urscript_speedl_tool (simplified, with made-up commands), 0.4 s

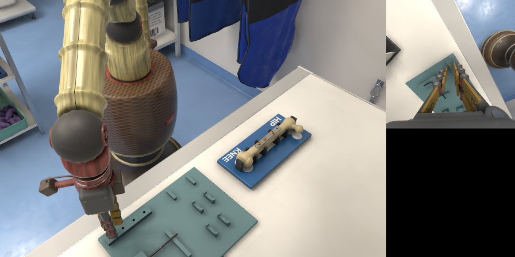R -172 664 358, 1 100 -1, -23 1 97, 18. Base. Camera 730, 0 72 70, 100 0 0

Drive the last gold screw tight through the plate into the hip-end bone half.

speedl(in_tool([0.000, 0.001, 0.039, -0.01, 0.02, 0.00]), a=5)
rq_move(221)
set_base([0.000, 0.000, 0.000])
